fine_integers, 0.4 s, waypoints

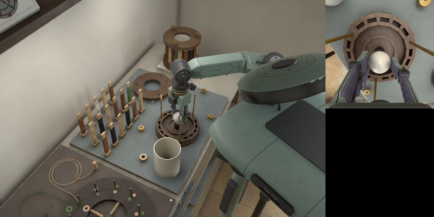R 518 26 969, 0 0 -100, 100 5 0, 43. Base. Camera -141 603 1916, 56 -42 -72, -60 -80 0
51804,2594,96889,-21635,-22754,-65,4292,0,0,0

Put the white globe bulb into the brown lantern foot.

51804,2594,96888,-23171,-21192,-67,4094,-12,-16,2
